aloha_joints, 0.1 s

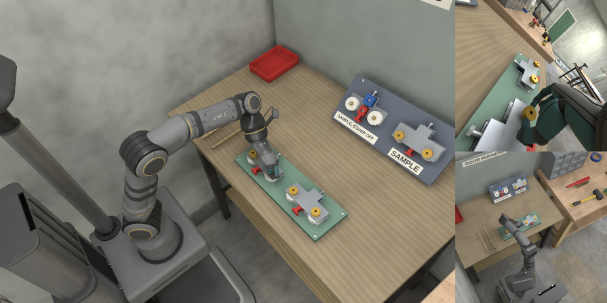R joints 33 15 36 98 -43 87 119, 433 -113 43, 0 1 -100, -30 -96 -1, 15, tips 14 19 91, 15 57 92, 6 38 52. Torso joints 387. Base. Camera 102 -608 891, 25 59 -77, 80 -57 -17
[0.572, 0.257, 0.631, 1.705, -0.742, 1.522, 2.084, 0.19, 0.014, 0.019, 0.091, 0.015, 0.057, 0.092, 0.006, 0.038, 0.052, 0.387, 0.000, 0.000, 0.000]

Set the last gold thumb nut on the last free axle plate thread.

[0.680, -0.014, 0.627, 1.974, -0.691, 1.054, 1.539, 0.21, 0.013, 0.019, 0.091, 0.015, 0.059, 0.091, 0.006, 0.038, 0.052, 0.387, 0.000, 0.000, 0.000]
